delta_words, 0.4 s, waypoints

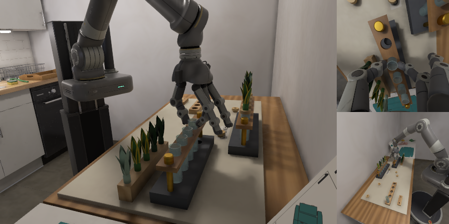R 60 236 663, 2 100 0, 77 -1 -64, 24, tips 0 -26 176, 30 99 175, 0 21 178, -30 99 175. Camera 380, -2 30 95, 100 5 0

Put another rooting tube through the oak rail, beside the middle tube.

R down 7 tipaway 0 close 15t500511496i500500500m500483493r500500500
